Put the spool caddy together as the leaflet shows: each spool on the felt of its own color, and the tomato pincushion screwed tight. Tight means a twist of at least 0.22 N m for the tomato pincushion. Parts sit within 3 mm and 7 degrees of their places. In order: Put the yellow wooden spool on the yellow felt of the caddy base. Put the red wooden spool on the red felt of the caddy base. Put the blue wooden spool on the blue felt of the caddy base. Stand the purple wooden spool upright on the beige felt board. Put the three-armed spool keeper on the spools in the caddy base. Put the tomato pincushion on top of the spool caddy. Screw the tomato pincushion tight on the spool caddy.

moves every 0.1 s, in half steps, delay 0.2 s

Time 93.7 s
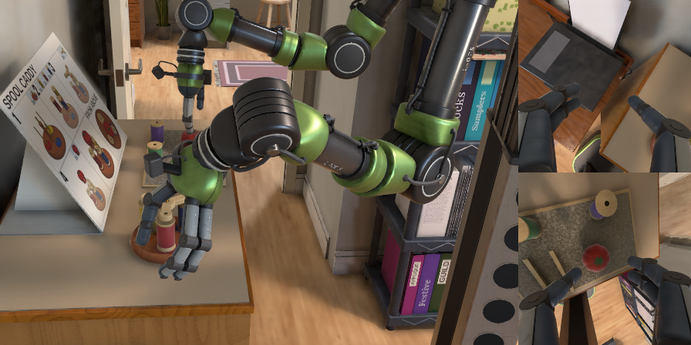C528 R468636568500594533507467594065t500458646i512540647m488541647e554596575 L473617410460587471441500581067t500543645i512458646m488458646e568606460

hold
hold
hold
hold
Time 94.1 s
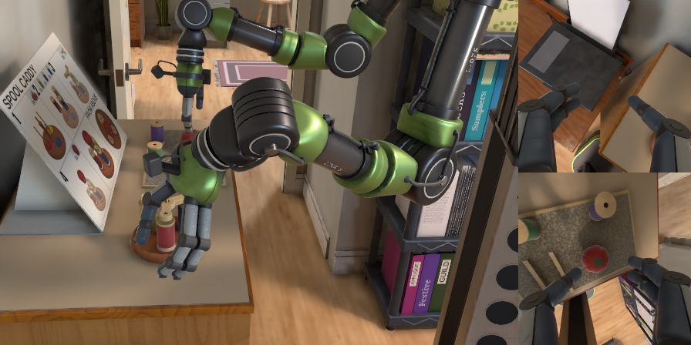C528 R467636569500594533507467594065t500458646i512540647m488541647e553595575 L472617411460587471441500581067t500543645i512458646m488458646e568606459

hold
R504510499
R504524499
R502544501
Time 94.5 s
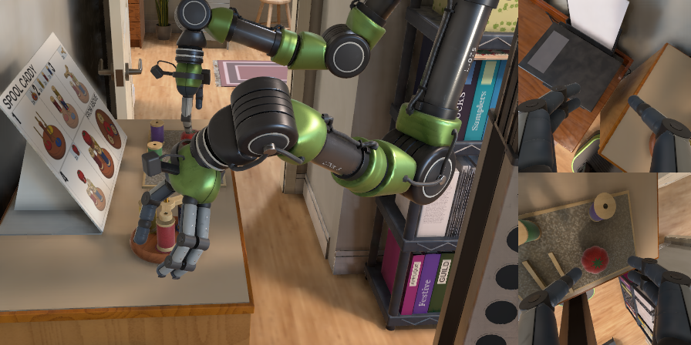C528 R467636569500594533507467594065t500458646i512540647m488541647e553595575 L472617410459587471441500581067t500543645i512458646m488458646e568606459

R502556501
R502556501
R502546501
R502530501
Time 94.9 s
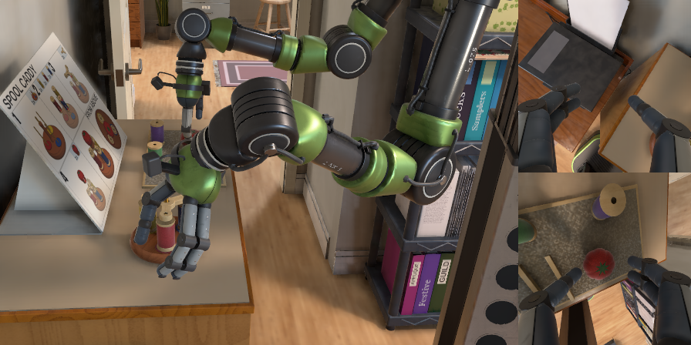C528 R467645569500594534507467594065t500458646i512540647m488541647e554596575 L472617411459587471441500581067t500543645i512458646m488458646e568606459

R502516501
R502506501
hold
hold
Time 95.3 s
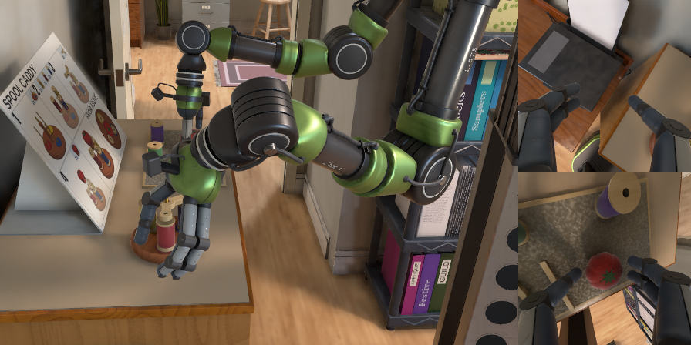C528 R467649569500594534507467594065t500458646i512540647m488541647e555596575 L472617410459587471441500581067t500543645i512458646m488458646e568606459

hold
Rt500504500i500496500m500496500
Rt500505500i500495500m500495500
Rt500505500i500495500m500495500
Rt500505500i500495500m500495500 L503496505
Rt500505500i500495500m500495500 L506490517
